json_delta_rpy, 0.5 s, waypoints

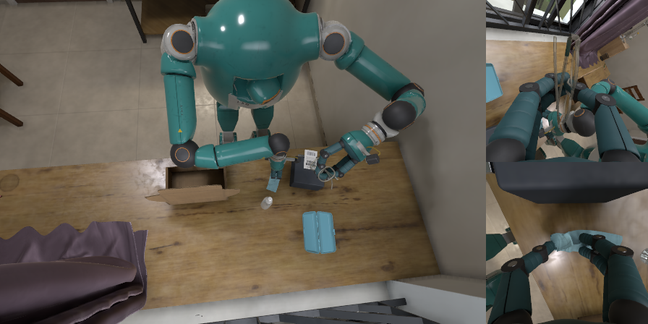R 362 79 401, 3 15 -99, 98 -21 0, 37, tips 0 -28 146, 12 26 147, -12 26 147. L 479 124 720, 41 -78 -48, -50 -63 60, 0, tips 0 4 143, 12 -4 146, -12 -4 145. Base. Camera 652 -135 1354, -32 8 -94, 10 99 5

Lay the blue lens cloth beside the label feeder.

{"right": {"position": {"x": 70.5, "y": -51.7, "z": 172.2}, "rotation": {"roll": 19.9, "pitch": -7.4, "yaw": -15.9}, "grip": 0.30, "thumb": {"thumb_x": 0.0, "thumb_y": -0.1, "thumb_z": 0.0}, "index": {"index_x": 0.0, "index_y": 0.1, "index_z": 0.0}, "middle": {"middle_x": 0.0, "middle_y": 0.8, "middle_z": 0.1}}, "left": {"position": {"x": 0.1, "y": 0.0, "z": -0.3}, "thumb": {"thumb_x": 0.0, "thumb_y": -8.2, "thumb_z": -4.5}, "index": {"index_x": 0.0, "index_y": 8.6, "index_z": -3.8}, "middle": {"middle_x": 0.0, "middle_y": 7.6, "middle_z": -3.1}}, "base": {"forward": -0.1, "left": 0.1, "turn_left": 0.0}}
